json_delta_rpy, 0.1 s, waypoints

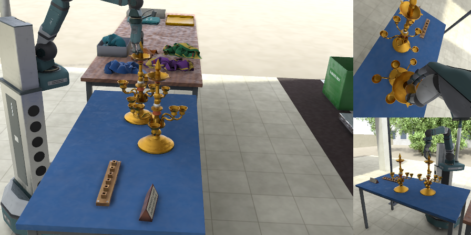R 385 -409 400, 55 25 -80, -72 -35 -60, 25, tips 8 31 123, 22 67 126, 5 74 124. Base. Camera -850 -1949 931, 63 65 -42, 73 -68 4

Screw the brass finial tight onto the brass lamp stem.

{"arm": {"position": {"x": -0.3, "y": 3.6, "z": -1.2}, "rotation": {"roll": 0.6, "pitch": 0.6, "yaw": -16.9}, "grip": 0.10, "thumb": {"thumb_x": 10.1, "thumb_y": 25.5, "thumb_z": -9.2}, "index": {"index_x": -2.2, "index_y": -17.3, "index_z": -5.9}, "middle": {"middle_x": -1.1, "middle_y": -11.4, "middle_z": -1.6}}}
